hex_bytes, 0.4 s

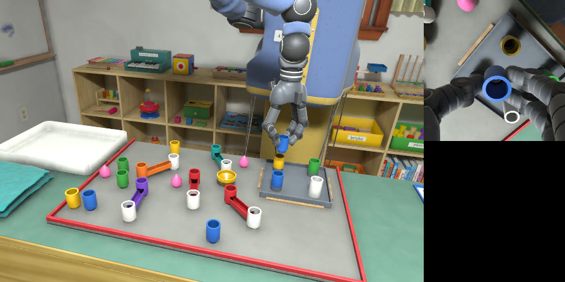R 222 391 819, 1 100 -1, 91 -1 41, 22, tips 0 -22 176, 15 21 178, -15 22 177. Base. Camera 548, 1 44 90, 100 -3 0

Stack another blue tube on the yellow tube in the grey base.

9839138C9800800800F3F800800800800800800800800800800800800
